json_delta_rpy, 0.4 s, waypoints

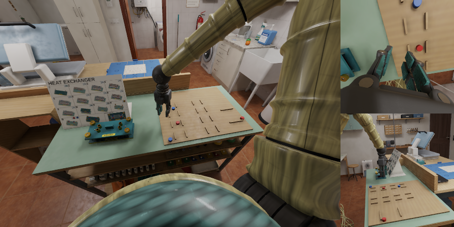R 595 -151 122, 0 0 -100, -60 -80 0, 36. Base. Head -19 46. Camera 127 -27 598, 66 -23 -71, -33 -94 0

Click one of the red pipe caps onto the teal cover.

{"arm": {"position": {"x": -37.4, "y": -142.4, "z": -0.7}, "rotation": {"roll": -0.3, "pitch": 0.1, "yaw": -1.4}}, "base": {"forward": -0.1, "left": 0.1, "turn_left": 0.0}}
